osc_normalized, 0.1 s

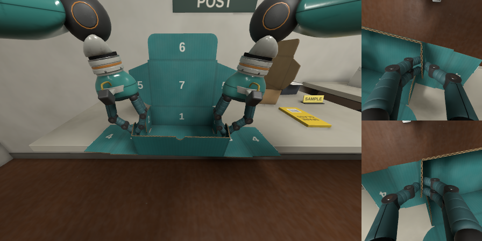R 480 -129 872, 6 14 -99, 14 98 15, 2, tips 0 -12 146, 12 8 147, -12 7 146. L 483 129 873, 6 -14 -99, -13 98 -15, 1, tips 0 11 146, 12 -8 147, -12 -6 147. Base. Head 0 30. Camera 198 0 1059, 87 0 -50, 0 -100 0

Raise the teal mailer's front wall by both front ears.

[0.000, 0.000, 0.000, 0.000, 0.000, 0.000, 0.86, 0.000, -0.011, 0.001, 0.000, 0.010, 0.001, 0.000, 0.010, 0.000, 0.000, 0.002, 0.003, 0.000, 0.000, 0.000, 0.88, 0.000, 0.011, 0.000, 0.000, -0.010, 0.000, 0.000, -0.010, 0.000, 0.000, 0.000, 0.000, 0.000, 0.000]
